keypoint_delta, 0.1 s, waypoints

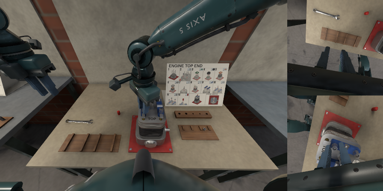R -1 282 248, 0 100 1, -55 -1 83, 22. L -332 211 261, 0 100 -1, 100 0 0, 29. Base. Head 0 41. Camera 527, 0 66 75, 100 0 0

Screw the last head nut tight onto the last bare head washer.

R510461501507500499493500500 L502500499498501501498501502 E498497
